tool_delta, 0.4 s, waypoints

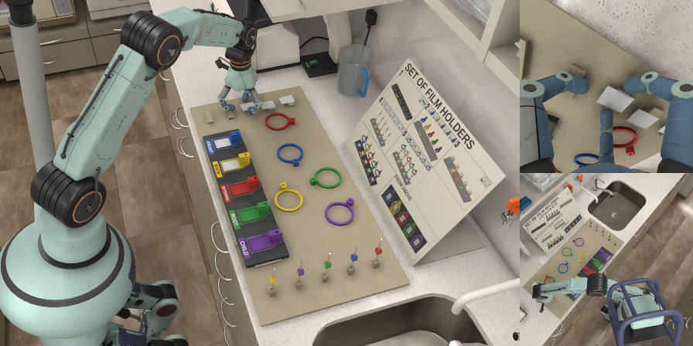R -64 1071 1247, 0 100 -2, 95 1 30, 47, tips 0 -31 133, 27 16 133, -27 16 132. Base. Camera 1086, -1 74 68, 100 1 0

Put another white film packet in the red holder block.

R501501502500500500477t500511500i489494500m510494501 B500500500
